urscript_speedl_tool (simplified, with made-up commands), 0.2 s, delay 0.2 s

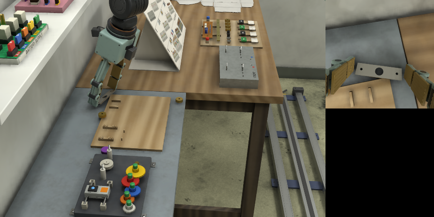R -199 729 1276, -30 94 14, 41 0 91, 112. Base. Camera 759, 0 53 85, 100 0 0

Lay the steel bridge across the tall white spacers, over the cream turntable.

speedl(in_tool([0.000, 0.000, 0.000, 0.00, 0.00, 0.00]), a=5)
rq_move(116)
set_base([0.000, 0.000, 0.00])
